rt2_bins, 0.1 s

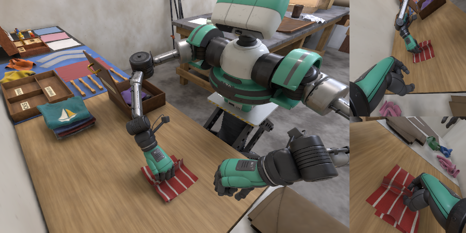R 487 36 11, -7 -2 -100, -1 100 -2, 0, tips 16 37 120, 17 57 121, 7 43 70, -10 40 62, -21 40 56. L 469 273 184, 9 0 -100, -34 94 -3, 19, tips 15 -23 125, 15 -71 126, 7 -44 74, -10 -40 66, -21 -39 59. Base. Camera 749 384 641, -51 -59 -63, -75 66 0

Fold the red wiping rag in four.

0 128 128 128 128 128 128 171 128 122 128 128 133 128 128 128 128 128 128 128 128 128 128 128 128 128 128 128 128 203 128 128 128 128 128 128 128 128 128 128 128 128 128 128 128 128 128 128
